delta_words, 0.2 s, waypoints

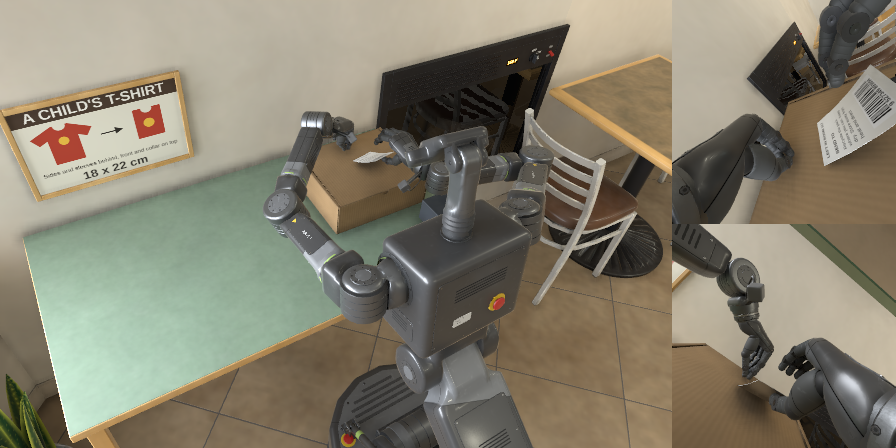R 179 976 1283, -47 61 63, -38 -79 48, 37, tips 15 20 124, 21 72 125, 4 72 125, -13 73 122, -27 75 109. L 75 1031 1368, 13 97 21, -50 24 -83, 0, tips 14 -43 124, 22 -52 126, 4 -50 125, -13 -51 122, -27 -53 109. Base. Camera 1157, 3 71 70, 100 -4 0

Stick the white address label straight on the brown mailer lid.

R right 23 up 11 away 12 tipnear 2 ccw 4 tipright 1 open 5t501497500i500502500m500502500r500502500l500502500 L right 0t500496499i499503499m500500500r500500500l500500500 B500500500
